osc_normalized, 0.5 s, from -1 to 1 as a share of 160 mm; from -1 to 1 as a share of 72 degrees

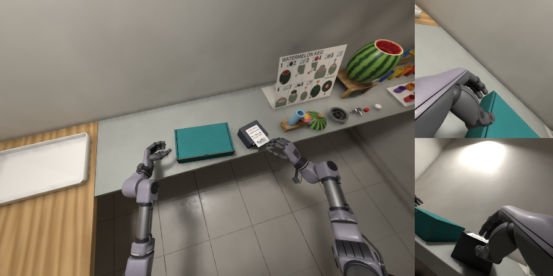R 507 -321 840, 50 67 -54, 50 28 82, 22, tips 15 29 124, 22 66 126, 5 66 125, -12 65 121, -32 67 109. L 499 202 874, 60 -75 -28, -71 -66 25, 40, tips 15 -19 125, 23 -74 126, 5 -74 126, -13 -75 121, -34 -75 109. Base. Camera 222 0 1543, 44 0 -90, -1 -100 0

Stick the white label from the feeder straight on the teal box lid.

[0.121, 0.112, -0.003, 0.000, 0.000, 0.000, 0.54, 0.000, 0.000, 0.000, 0.000, 0.000, 0.000, 0.000, 0.000, 0.000, 0.000, 0.000, 0.000, 0.000, 0.000, 0.000, 0.000, 0.000, 0.000, 0.000, 0.000, 0.000, 0.16, 0.000, 0.000, 0.000, 0.000, 0.000, 0.000, 0.000, 0.000, 0.000, 0.000, 0.000, 0.000, 0.000, 0.000, 0.000, 0.000, 0.000, 0.000]
